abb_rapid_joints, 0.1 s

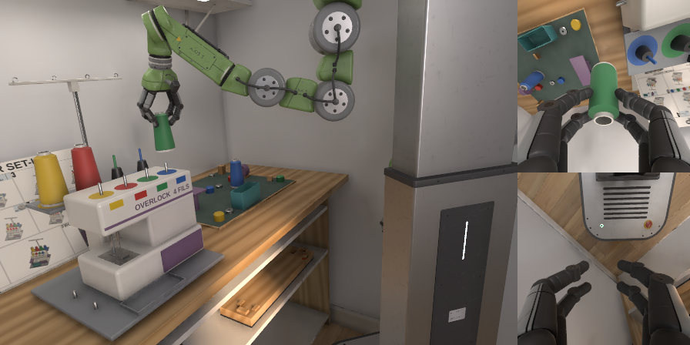R joints -28 -47 42 74 23 -82 -39, 229 -118 650, 0 0 -100, 0 100 0, 40, tips 18 -28 146, 18 28 147, -18 28 147, -18 -28 147. L joints 75 2 91 37 83 -158 -61, 262 649 1132, 28 14 -95, -46 89 0, 29, tips 19 22 146, 18 -23 146, -18 -20 145, -18 20 145. Torso joints 743. Base. Camera -758 586 1236, 94 -20 -27, -22 -97 -7
T_ROB_R: MoveAbsJ [-28.1,-47.3,41.7,74.5,23.3,-81.6,-38.6], vmax, fine, tool0;
T_ROB_R: g_MoveTo 39.8;
T_ROB_R: Set_thumb [18.4,-28.2,146.2];
T_ROB_R: Set_index [18.4,27.6,146.6];
T_ROB_R: Set_middle [-18.4,27.6,146.6];
T_ROB_R: Set_ring [-18.4,-27.6,146.6];
T_ROB_L: MoveAbsJ [74.8,1.6,91.1,37.0,83.2,-157.5,-61.1], vmax, fine, tool0;
T_ROB_L: g_MoveTo 29.1;
T_ROB_L: Set_thumb [18.7,22.4,145.8];
T_ROB_L: Set_index [18.4,-22.7,145.9];
T_ROB_L: Set_middle [-18.4,-20.3,145.1];
T_ROB_L: Set_ring [-18.4,20.5,145.1];
Set_torso [742.9];
Set_base [0.0,0.0,0.0];

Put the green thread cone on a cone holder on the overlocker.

T_ROB_R: MoveAbsJ [-28.1,-47.2,41.7,74.4,23.3,-81.5,-38.6], vmax, fine, tool0;
T_ROB_R: g_MoveTo 39.9;
T_ROB_R: Set_index [18.4,27.9,146.6];
T_ROB_R: Set_middle [-18.4,27.9,146.6];
T_ROB_R: Set_ring [-18.4,-27.9,146.6];
T_ROB_L: MoveAbsJ [81.1,3.9,94.4,32.4,84.3,-158.6,-59.1], vmax, fine, tool0;
T_ROB_L: g_MoveTo 14.5;
T_ROB_L: Set_thumb [18.4,8.9,140.9];
T_ROB_L: Set_index [18.4,-1.7,137.9];
T_ROB_L: Set_middle [-18.4,-4.1,139.2];
T_ROB_L: Set_ring [-18.4,2.7,138.3];
Set_base [0.1,0.0,0.0];
